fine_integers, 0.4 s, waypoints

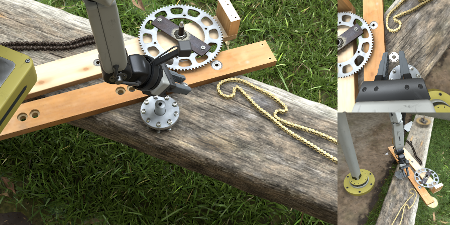R 547 -119 523, 51 -54 -67, -71 -70 3, 21. Camera -75 -325 1468, 49 18 -85, 40 -92 4
54728,-11940,52267,24042,-9932,10491,2083

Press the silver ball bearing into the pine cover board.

55255,-4588,51026,23848,-9715,11408,1
